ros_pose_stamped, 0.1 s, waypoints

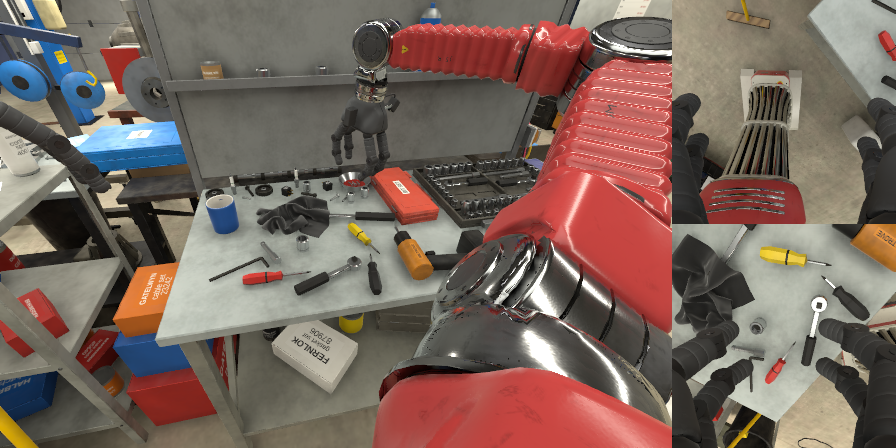R 373 -605 270, 16 -3 -99, -95 25 -17, 62, tips 18 -43 147, 18 35 147, -18 35 147, -18 -35 147. L 462 -93 403, 0 0 -100, 0 -100 0, 126, tips 18 74 147, 18 -74 147, -18 -74 147, -18 74 147. Camera 75 -73 554, 44 -67 -59, -83 -55 0
right_pose: {position: {x: 0.3732, y: -0.6050, z: 0.2703}, orientation: {x: -0.608, y: 0.789, z: -0.063, w: 0.054}}
right_gripper: {position: 0.0623}
right_thumb: {thumb_x: 0.0184, thumb_y: -0.0428, thumb_z: 0.1470}
right_index: {index_x: 0.0184, index_y: 0.0354, index_z: 0.1470}
right_middle: {middle_x: -0.0184, middle_y: 0.0354, middle_z: 0.1470}
right_ring: {ring_x: -0.0184, ring_y: -0.0354, ring_z: 0.1470}
left_pose: {position: {x: 0.4624, y: -0.0927, z: 0.4025}, orientation: {x: 1.000, y: 0.000, z: -0.001, w: 0.000}}
left_gripper: {position: 0.1261}
left_thumb: {thumb_x: 0.0184, thumb_y: 0.0740, thumb_z: 0.1466}
left_index: {index_x: 0.0184, index_y: -0.0740, index_z: 0.1466}
left_middle: {middle_x: -0.0184, middle_y: -0.0740, middle_z: 0.1466}
left_ring: {ring_x: -0.0184, ring_y: 0.0741, ring_z: 0.1465}

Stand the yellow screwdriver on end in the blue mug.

right_pose: {position: {x: 0.3815, y: -0.6355, z: 0.2403}, orientation: {x: -0.714, y: 0.692, z: -0.072, w: 0.074}}
right_gripper: {position: 0.0517}
right_thumb: {thumb_x: 0.0184, thumb_y: -0.0338, thumb_z: 0.1470}
right_index: {index_x: 0.0184, index_y: 0.0327, index_z: 0.1470}
right_middle: {middle_x: -0.0184, middle_y: 0.0327, middle_z: 0.1470}
right_ring: {ring_x: -0.0184, ring_y: -0.0327, ring_z: 0.1470}
left_pose: {position: {x: 0.4623, y: -0.0925, z: 0.4022}, orientation: {x: 1.000, y: 0.000, z: 0.000, w: 0.000}}
